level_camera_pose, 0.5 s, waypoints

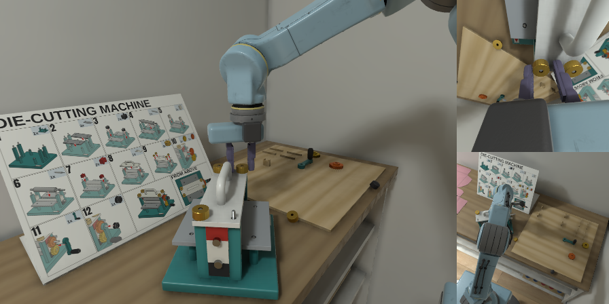R 35 193 494, 0 100 -1, -99 0 -14, 30. Base. Camera 336, -1 32 95, 100 3 0
R509548373500600499401500486030 B500500500

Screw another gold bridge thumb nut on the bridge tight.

R508548371500600500423500564018
